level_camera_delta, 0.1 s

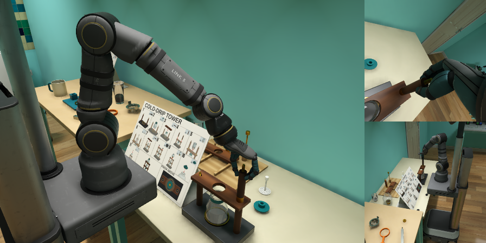R 162 451 591, -1 100 0, 92 1 -40, 15, tips 12 26 104, 18 55 105, 4 52 104. Base. Camera 708, -1 44 90, 100 1 0

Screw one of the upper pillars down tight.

R501500500500541500485t504514496i500489497m500497499 B500500500
